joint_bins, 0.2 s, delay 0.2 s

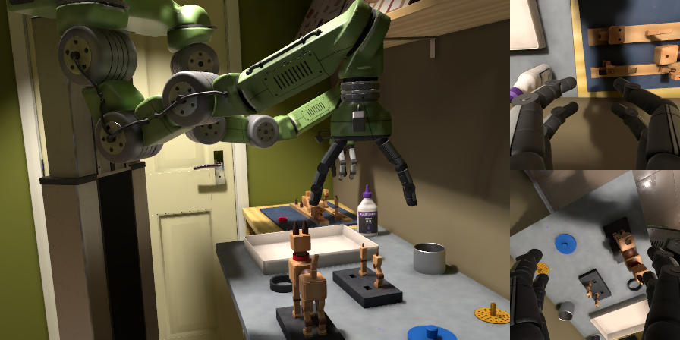R joints 4 22 79 13 119 149 -73, 598 -231 271, 0 0 -100, -99 -14 0, 126, tips 18 -74 147, 18 74 147, -18 74 147, -18 -74 147. L joints 46 6 63 45 118 151 13, 419 541 170, 0 -1 -100, -51 86 -1, 46, tips 18 31 147, 18 -31 147, -18 -30 147, -18 30 147. Torso joints 678. Base. Camera 710 -972 436, -36 92 -16, 93 36 -5

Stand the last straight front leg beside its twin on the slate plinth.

128 128 128 128 128 128 128 255 128 128 128 128 128 128 128 128 128 128 128 128 129 130 115 133 137 116 136 92 128 128 128 128 128 128 128 128 128 128 128 128 128 128 128 128
